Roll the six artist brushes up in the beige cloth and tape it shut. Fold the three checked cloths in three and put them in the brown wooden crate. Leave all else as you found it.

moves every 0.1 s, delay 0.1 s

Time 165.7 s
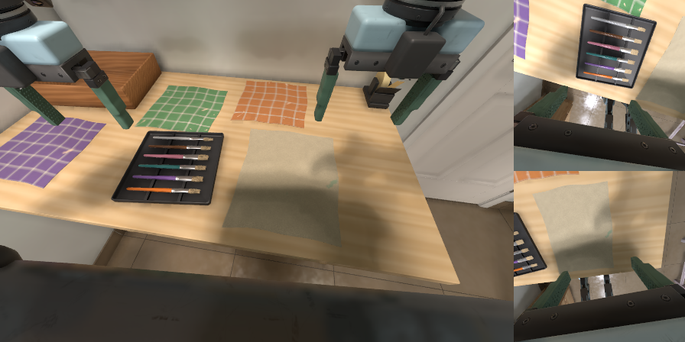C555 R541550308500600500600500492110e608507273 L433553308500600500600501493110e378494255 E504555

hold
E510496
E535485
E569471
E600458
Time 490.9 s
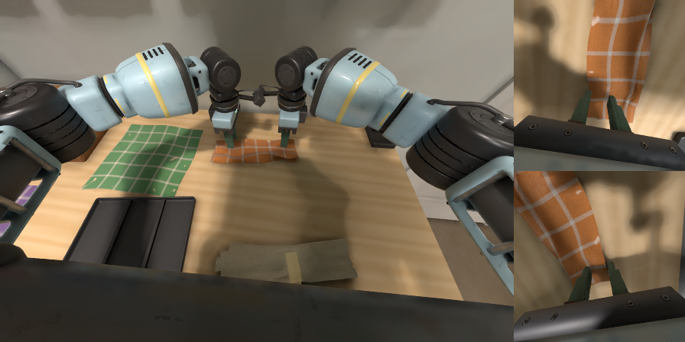C555 R523604350500600501515499599030e574551293 L482603349500600500486500401030e420548303 E505555

R501497501500513500500 L498497502500485501500
R501499501500516500500 L498500502500482500500
R501499501500516500500 L498500502500482500500
R500499501500516500500 L497500502500482500500
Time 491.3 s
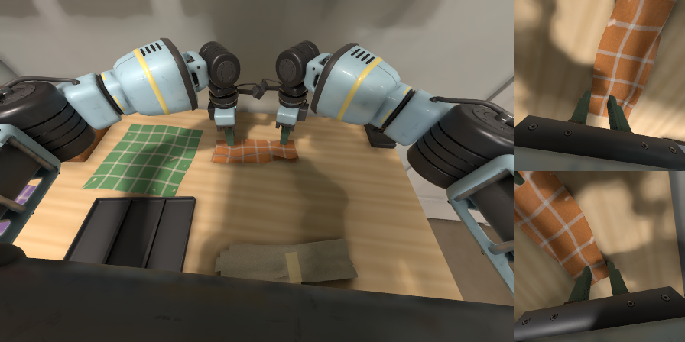C555 R523603351500600501536500593030e574551293 L481602350499600500511500401030e420548303 E505555

R500500501500516500500 L497500502500481500500e499497500
R501500502500516500500 L497500502500481500500
R501499502500516500500 L498499502500481500500
R501500501500516500500 L498500502500482500500
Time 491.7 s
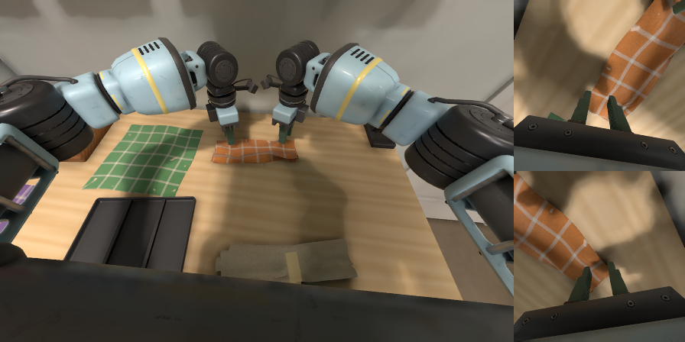C555 R523603351500600500557500582030e573551293 L480602351500600500538500408030e419548303 E505555

R501500501500516500500e500497501 L498500502500482500500
R501499501500516500500 L497500502500482500500
R501498502500516500500 L497499502500482500500
R500499501500516500500 L498499502500481500500
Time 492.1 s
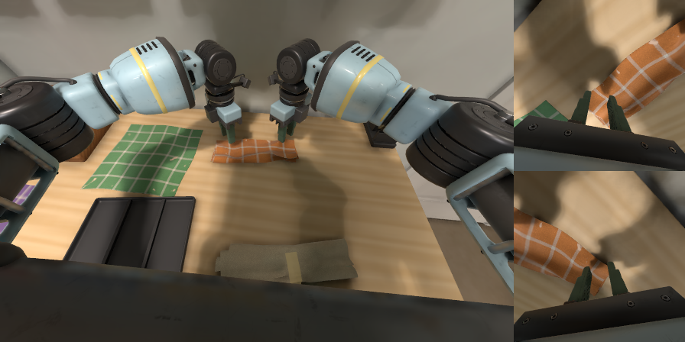C555 R524603352500600500575500566030e573550293 L479602352500600500562500421030e419548303 E505555

R500500501500516500500 L498500502500481500500
R501500501500516500500 L498500502499482500500e500497500
R501499501500516500500 L497500502499482500500
R501499501500516500500 L498499502500482501500
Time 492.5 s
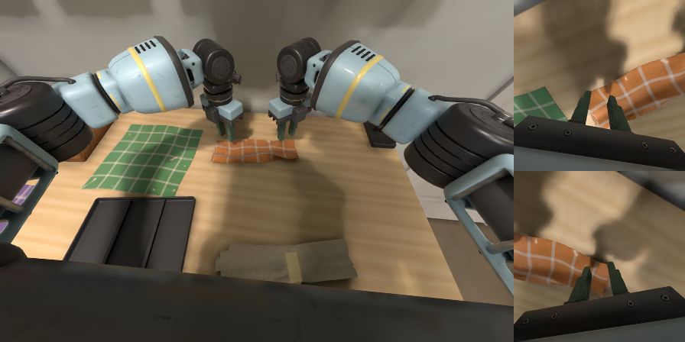C555 R524602352500600500589500546030e573550293 L478602353500600500581500442030e419548303 E505555

R500500502500516500500 L497500501500481501500
R500500502500516500500 L498500501500482500500
R501499501500516500500 L497500502500482500497
R501499501500516500500 L497499502500481500500
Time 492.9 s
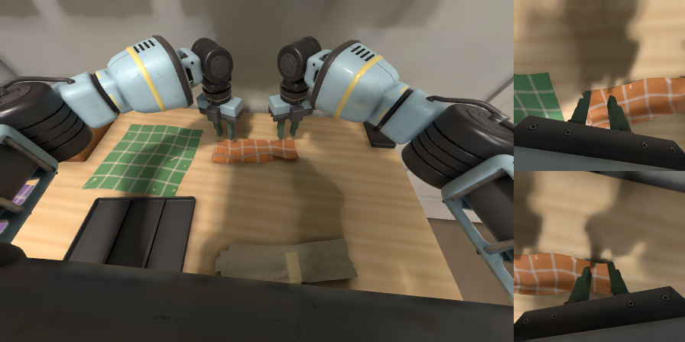C555 R524602353500600500597500523030e572551293 L477602353499600500594500466028e419548303 E505555

R501499501500516500500 L498499502500481500500
R500499501500516500500 L498500502500482500500
R501500501500515500500 L498500502500483500500
R501500501500509500500e500497500 L498500501500490500500
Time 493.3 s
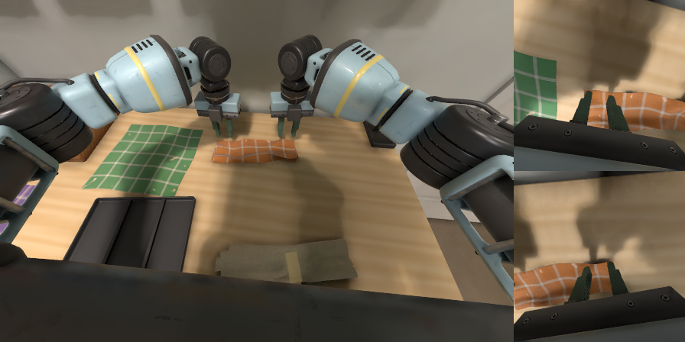C555 R524602353500600500600500499030e572551293 L476601354500600500600500493027e418549303 E505555

R501500501500503500500 L499500500500497500500
hold
hold
R499503500 L501504500
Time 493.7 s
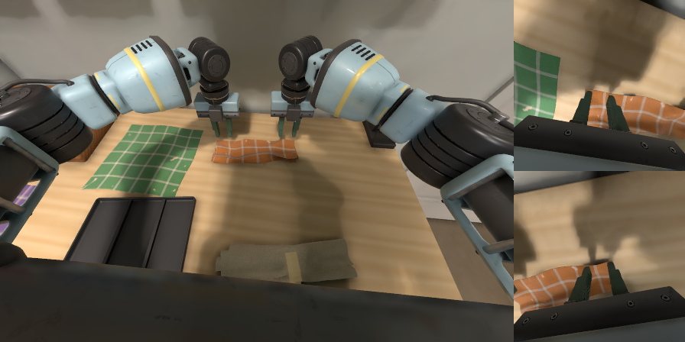C555 R525602354500600500600500496030e572551293 L476602354500600500600500496027e418549303 E505555

R499507501 L501507500
R499509502 L501509500
R499509502 L500508500
R500508501 L500507500501499500500
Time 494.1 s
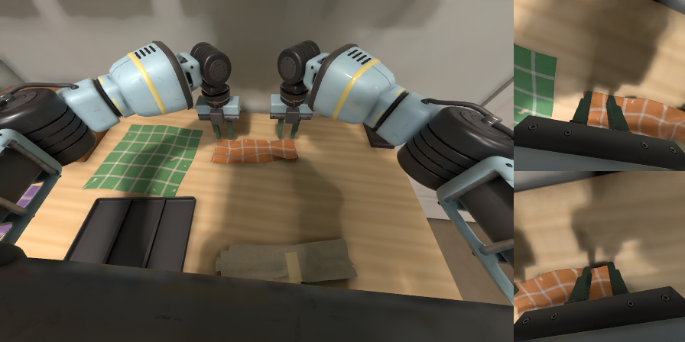C555 R524606354500600500600500496030e571552293 L476605354500600500600500496027e418551303 E505555

R500508500 L500506500
R500507500 L500505500500500500500
R500507500 L500505500e500498500
R500504500500500500497
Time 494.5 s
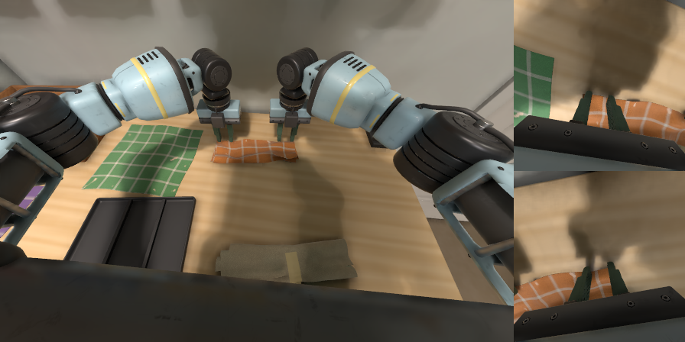C555 R524609354500600500600500496030e570554293 L476607354500600500600500496027e418551303 E505555

hold
L500500500
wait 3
R500501500
R500502500 L500502500
R500503500 L500503500
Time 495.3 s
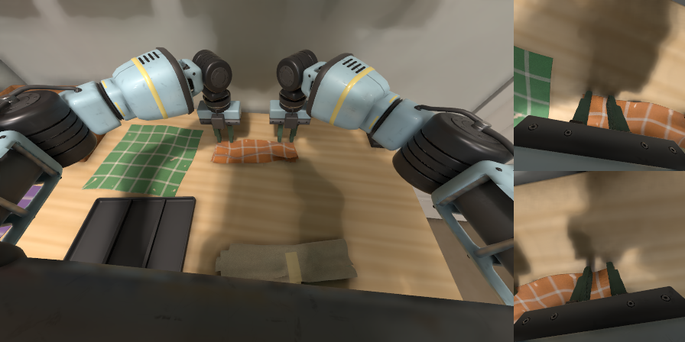C555 R524609354500600500600500496027e570554293 L476608354500600500600500496027e418551303 E505555

R500503500 L500503500
R500504500 L500504500
hold
R500503500
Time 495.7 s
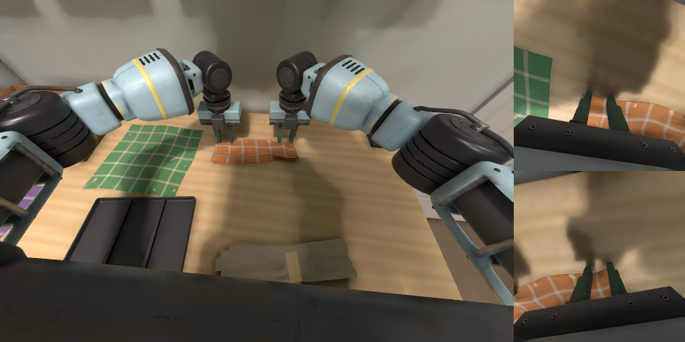C555 R524610355500600500600500496026e570555293 L476608354500600500600500497027e418552303 E505555

hold
R499503500500500500497 L500504500500500500496
L501503500
R498503500500500500496 L502503500500500500494
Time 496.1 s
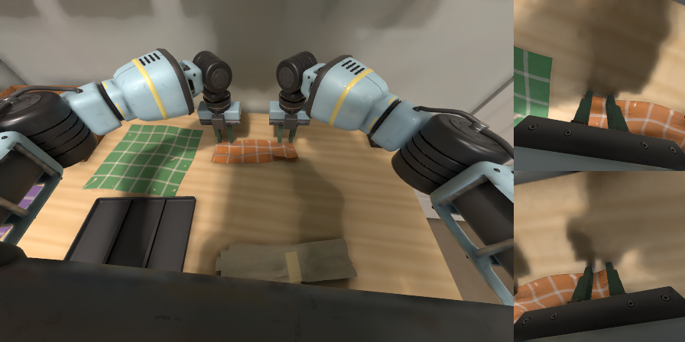C555 R524610355500600500600500496024e570555293 L476608354500600501600500497024e418552303 E505555

L502504500
R498503500500500500496 L502503500500500500497
R497503500 L503503500
R497503500500500500496 L502504500499500500496
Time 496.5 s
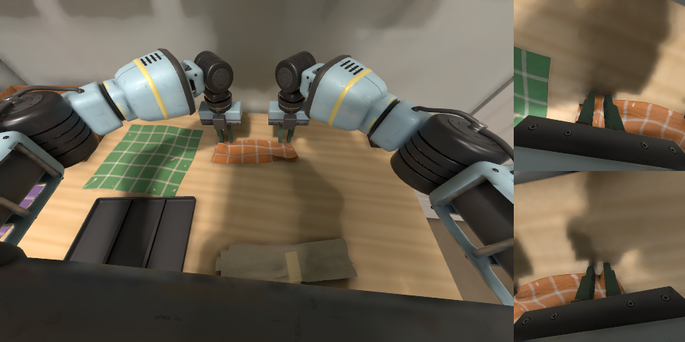C555 R523610355500600500600500496016e570555293 L477608354500600501600500497017e419552303 E505555

L502504500
R498504501500500500497 L502503499500500500496
R497503501 L503504499
R497503500500500500497 L503504500500500500497
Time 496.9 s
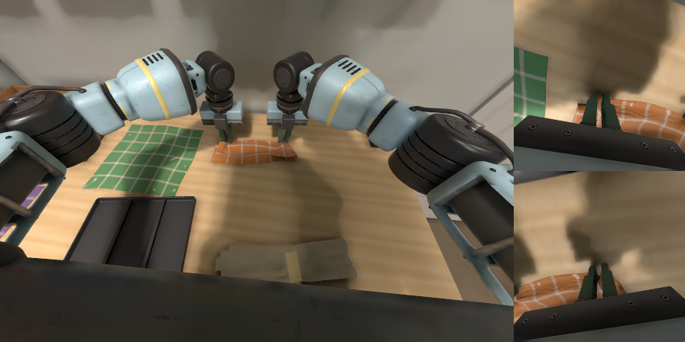C555 R522610355500600500600500496009e568555293 L478608354500600501600500497009e420552303 E505555

hold
R499503501 L502503500
R498503501 L503503500
R497504500500500501495 L503504500500501500495
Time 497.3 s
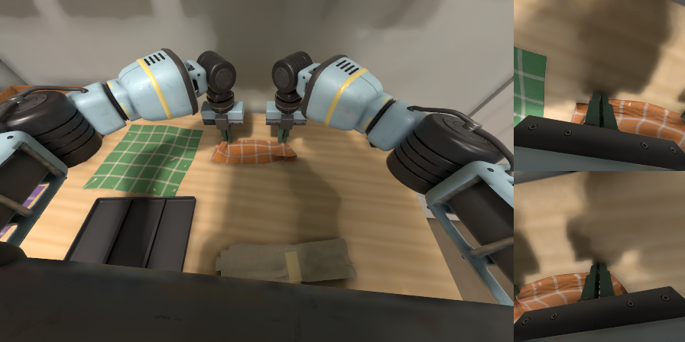C555 R522610355500600500600500496004e568554293 L479608354500600501600500497003e421552303 E505555

L503503500
R499503500
hold
L501504500
hold
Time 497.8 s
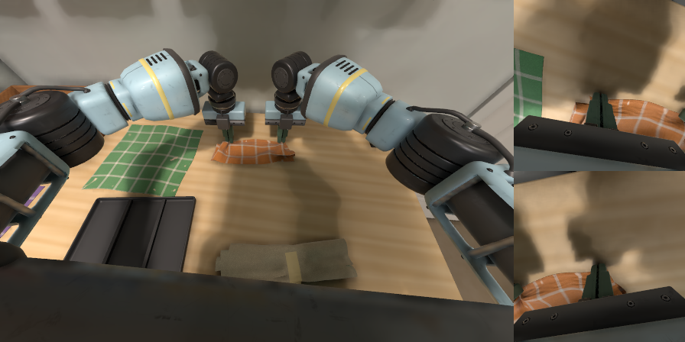C555 R521610355500600501600500496002e568555293 L479608354500600501600501496002e421552304 E505555

hold
R499497498503500499500 L501497498503500499500
R499490496506500499500 L501490497506500499500
R499485494508500500500 L500485496507500499500
R499483494508500500500 L500483496508500500500
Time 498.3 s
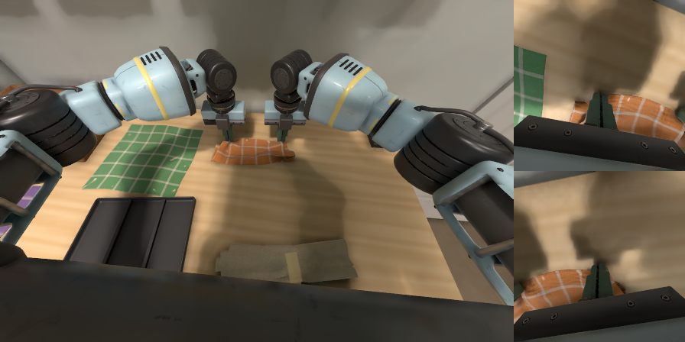C555 R521607353501600507600500496002e571554293 L480605353500600507600500496002e419551303 E505555

R500483494509500499500 L501482495509500500500
R500482494510500499500 L500481495510500499500
R500481493511500500500 L500481494511500499500
R500480493512500500500 L500480494512500500500
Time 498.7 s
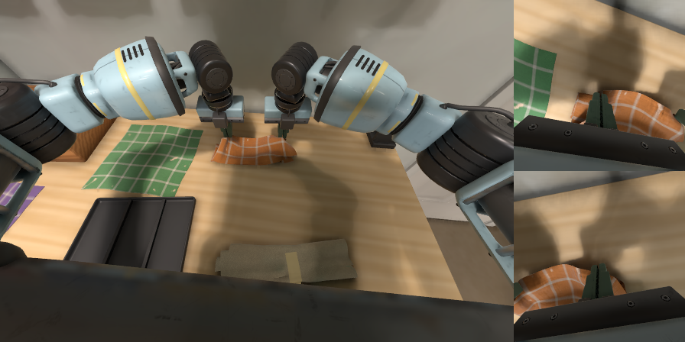C555 R520598350501597523600500496002e581552292 L480597351501597523600499496002e411547301 E505555

R500481493511500500500 L500481493512500500500
R500481494511500500500 L500481494511500500500e488489496
R500480498511500499500 L500480498510500500500
R500480502510500499500e507487499 L500479502510500500500
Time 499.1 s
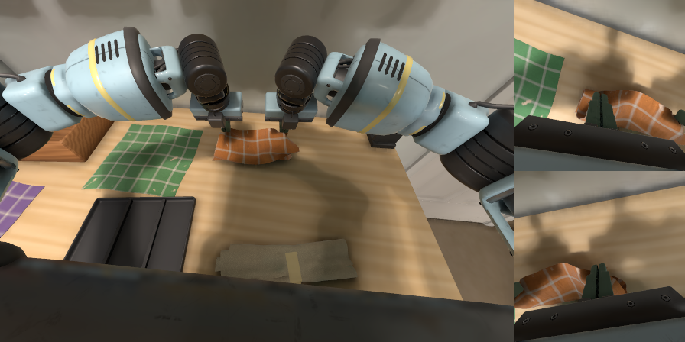C555 R520590348502592540600500496002e587549290 L480588349502592539600500496002e406543300 E505555

R500480504510500500500 L499480504510500500500
R500479504510500500500 L500480504510500499500
R500479504510500499500 L501479504510500499500
R500479504509500499500 L500479504510500500500
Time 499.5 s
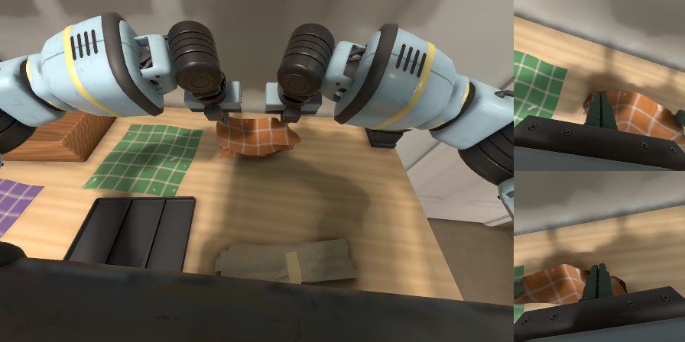C555 R520580350502585553600500496002e589544290 L480579350503585553600499496002e404539299 E505555

R500483506508500500500 L500482507508500500500
R501485510507500500500 L500484510506500500500e501492500
R501486511505500500500 L500486511505500500500e501492500
R500485510505500500500 L500486510506500500500e501494500
